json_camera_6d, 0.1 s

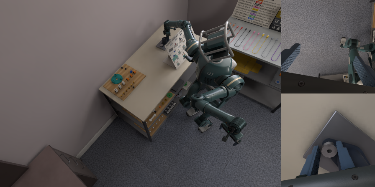R 315 -647 2086, 15 50 85, 16 84 -52, 34. L 546 266 1118, 15 50 85, -47 -72 51, 110. Base. Camera 1548, -15 -50 -85
{"right": {"position": [0.315, -0.647, 2.086], "rotation": [0.976, -0.215, -0.043, 0.162, 0.839, -0.520], "gripper": 0.034}, "left": {"position": [0.546, 0.266, 1.118], "rotation": [-0.869, 0.479, -0.125, -0.471, -0.722, 0.506], "gripper": 0.110}, "base": [0.000, 0.000, 0.000]}

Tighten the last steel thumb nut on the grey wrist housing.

{"right": {"position": [0.315, -0.647, 2.086], "rotation": [0.911, -0.405, 0.080, 0.385, 0.765, -0.516], "gripper": 0.044}, "left": {"position": [0.546, 0.266, 1.118], "rotation": [-0.869, 0.479, -0.125, -0.472, -0.722, 0.506], "gripper": 0.110}, "base": [0.000, 0.000, 0.000]}
